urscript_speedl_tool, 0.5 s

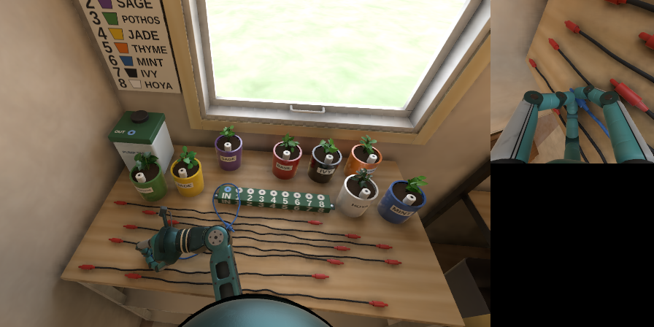R -282 694 261, -71 71 2, 71 71 -1, 2, tips 0 -4 144, 10 6 151, -10 6 150. Base. Head 6 48. Camera 713, 0 75 66, 100 0 0

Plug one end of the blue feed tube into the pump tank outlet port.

speedl(in_tool([0.000, 0.000, 0.000, 0.00, 0.00, 0.00]), a=5)
rq_move(214)
set_thumb([0.000, 0.000, 0.000])
set_index([0.000, 0.000, 0.000])
set_middle([0.000, 0.000, 0.000])
set_base([0.000, 0.000, 0.000])
set_head([0.00, 0.00])
